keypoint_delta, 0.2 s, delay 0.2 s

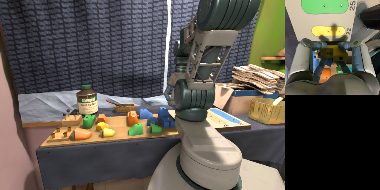R 176 208 610, -1 100 -1, -58 -1 -81, 53, tips 0 -37 156, 35 0 156, 0 35 156, -37 0 156. Base. Camera 324, 0 25 97, 100 -1 0

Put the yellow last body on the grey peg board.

R524517500493499488511500512t500512496i483500494m498483494r520500492 B500500500
